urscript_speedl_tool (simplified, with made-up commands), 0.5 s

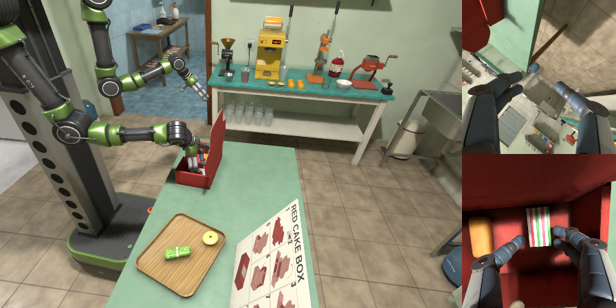R -109 706 810, 26 96 -5, -20 0 -98, 45, tips 0 -31 145, 12 30 147, -12 31 147. L -119 573 1243, 67 64 -36, -6 54 84, 51, tips 0 35 145, 12 -34 147, -12 -33 146. Base. Camera 1534, 2 61 79, 100 -4 0

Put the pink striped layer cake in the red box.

right: speedl(in_tool([-0.007, -0.112, 0.029, 0.00, 0.00, 0.00]), a=5)
right: rq_move(165)
right: set_thumb([0.000, 0.000, 0.000])
right: set_index([0.000, 0.000, 0.000])
right: set_middle([0.000, 0.000, 0.000])
left: speedl(in_tool([0.000, 0.000, 0.000, 0.00, 0.00, 0.00]), a=5)
left: rq_move(152)
left: set_thumb([0.000, 0.000, 0.000])
left: set_index([0.000, 0.000, 0.000])
left: set_middle([0.000, 0.000, 0.000])
set_base([0.000, 0.000, 0.000])
